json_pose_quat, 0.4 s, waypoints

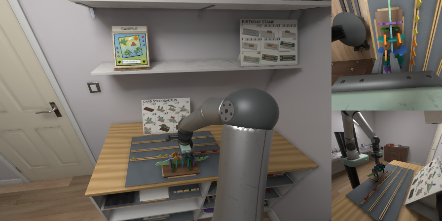R 475 -13 983, 0 0 -100, 100 0 0, 15. Base. Camera 21 139 1603, 83 -10 -55, -12 -99 0
{"arm": {"position": [0.475, -0.013, 0.983], "rotation": [0.000, -0.707, -0.707, 0.000], "gripper": 0.015}, "base": [0.000, 0.000, 0.000]}

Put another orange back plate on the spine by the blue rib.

{"arm": {"position": [0.485, -0.014, 1.010], "rotation": [0.000, -0.706, -0.708, 0.000]}}
